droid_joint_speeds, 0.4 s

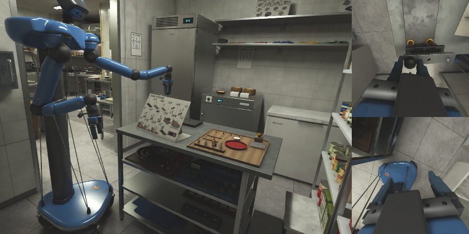R joints 0 -31 140 0 -100 -4, 269 -215 918, 15 0 -99, 8 -100 1, 94. L joints 25 62 46 0 -107 -70, 672 492 1100, 1 0 -100, -71 -71 0, 38. Torso joints 735. Base. Camera 744 -1409 1383, 1 96 -26, 100 0 5

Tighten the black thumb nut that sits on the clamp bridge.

[0.00, 0.00, 0.00, 0.00, 0.00, 0.00, 0.00, 0.00, 0.00, 0.00, 0.01, 0.00, 2.08, 0.60, 0.000, 0.000, 0.000, 0.000]
